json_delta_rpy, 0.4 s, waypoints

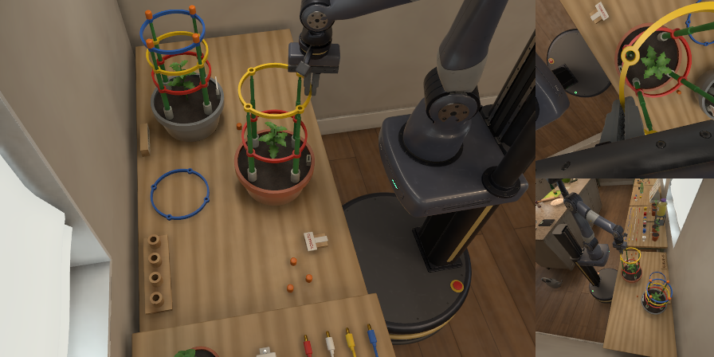R 367 -91 399, 1 0 -100, 98 -22 1, 5. Base. Camera 598 684 1213, -9 -55 -83, -98 17 -1

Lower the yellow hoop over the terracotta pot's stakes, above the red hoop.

{"arm": {"position": {"x": 0.3, "y": -0.3, "z": -38.5}, "grip": 0.00}}
